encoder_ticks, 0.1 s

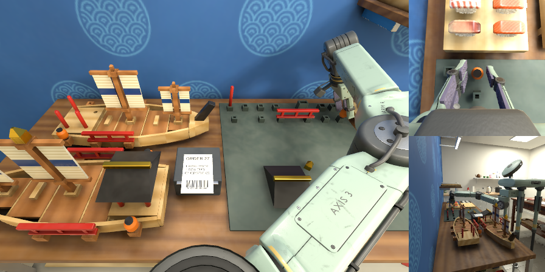R joints 60 102 -97 52 -107 88 -98, 783 -498 63, 0 -51 -86, -100 0 0, 40. Torso joints 620. Base. Head 0 46. Camera 237 0 491, 70 0 -72, 0 -100 0
2731,3212,949,2644,834,3048,928,40,620,0,0,2048,2049,2570

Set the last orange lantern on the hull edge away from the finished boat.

2732,3209,947,2644,832,3045,927,40,620,0,0,2048,2050,2570
